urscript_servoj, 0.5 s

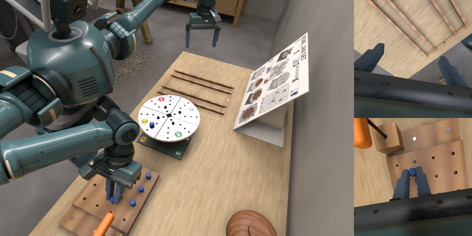R joints 129 51 -125 120 -84 99 -30, 384 -308 79, 0 -44 -90, -100 0 0, 14. L joints 149 65 -125 105 -64 104 158, 380 348 203, 0 1 -100, -84 -54 -1, 106. Torso joints 256. Base. Camera 592 -429 617, -24 62 -75, 91 41 5
servoj([2.2476, 0.8952, -2.1807, 2.1024, -1.4695, 1.7197, -0.5245]) # right
rq_move(221) # right
servoj([2.6006, 1.1309, -2.1787, 1.8317, -1.1084, 1.8130, 2.7637]) # left
rq_move(9) # left
set_torso([0.256])
set_base([0.000, 0.000, 0.0000])

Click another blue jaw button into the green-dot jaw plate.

servoj([2.2144, 0.5233, -2.0110, 1.8916, -1.2355, 1.7567, -0.3880]) # right
rq_move(254) # right
